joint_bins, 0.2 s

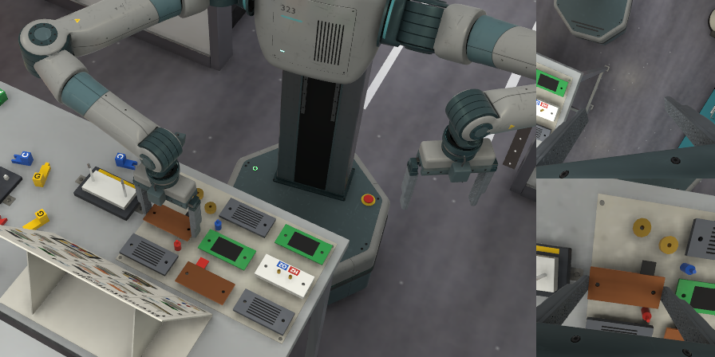R joints 91 42 -100 114 -93 81 -98, 547 -193 881, -1 0 -100, 17 99 0, 120. L joints 129 66 -110 124 111 -95 79, 449 361 1091, 0 0 -100, -39 92 0, 128. Torso joints 677. Base. Camera 1326 264 2279, -56 -17 -81, -31 95 2

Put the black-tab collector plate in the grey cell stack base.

140 130 136 130 143 139 126 229 128 128 128 128 128 128 128 255 128 128 128 128
